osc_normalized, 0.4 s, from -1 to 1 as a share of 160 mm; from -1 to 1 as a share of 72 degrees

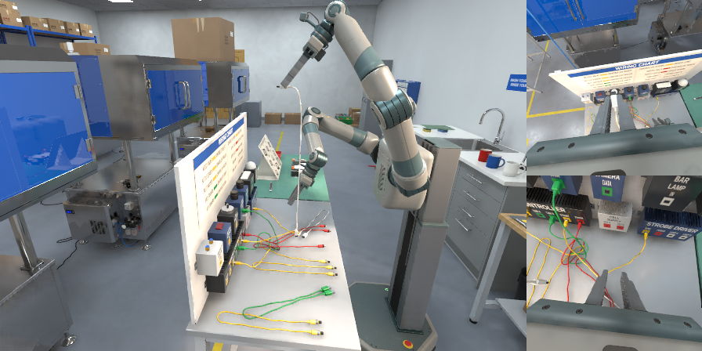R 563 63 992, 47 0 -88, 0 -100 0, 30. L 594 340 1573, 62 0 -79, 0 -100 -1, 15. Base. Camera 543 1385 1623, 11 -93 -35, -99 -12 0

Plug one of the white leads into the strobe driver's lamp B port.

[0.000, 0.018, -0.001, -0.003, 0.000, 0.000, 0.53, 0.001, 0.027, -0.006, -0.002, 0.000, 0.000, 1.00, 0.000, 0.010, 0.000]
